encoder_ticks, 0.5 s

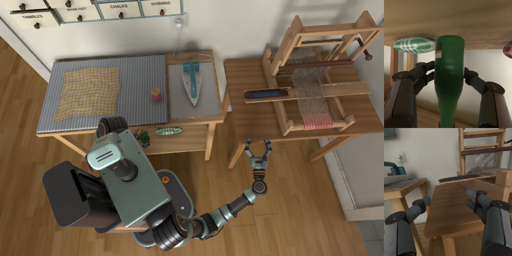R joints 17 11 90 93 -54 23, 643 -115 823, 60 80 8, 80 -59 -7, 67, tips 0 -43 145, 12 41 146, -12 42 147. L joints -39 7 64 57 48 -109, 170 442 378, 70 60 -37, -65 76 0, 45, tips 0 33 146, 12 -29 146, -12 -29 146. Torso joints 480. Camera 150 -283 1866, 22 36 -91, 84 -55 -2
2245,2169,3076,3106,1439,2305,67,0,-43,145,12,41,146,-12,42,147,1609,2132,2776,2694,2591,810,45,0,33,146,12,-29,146,-12,-29,146,480

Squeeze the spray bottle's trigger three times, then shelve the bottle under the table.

2245,2169,3076,3107,1439,2304,67,0,-43,145,12,41,146,-12,42,147,1745,2138,2589,2790,2637,831,29,0,8,139,12,-10,140,-12,-10,140,480
